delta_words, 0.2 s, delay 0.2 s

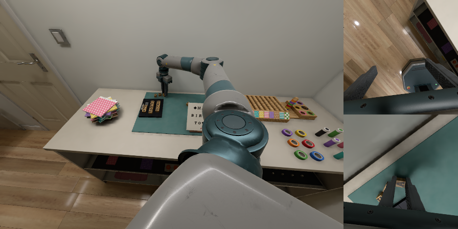R -55 554 775, 0 100 0, 67 0 -74, 23. L -555 325 39, 0 100 0, 57 0 82, 128. Base. Head -55 46. Camera 587, 0 72 70, 100 0 0

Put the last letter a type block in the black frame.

R left 33 up 42 near 31 ccw 11 close 6 L right 0 tipaway 0 B500500500
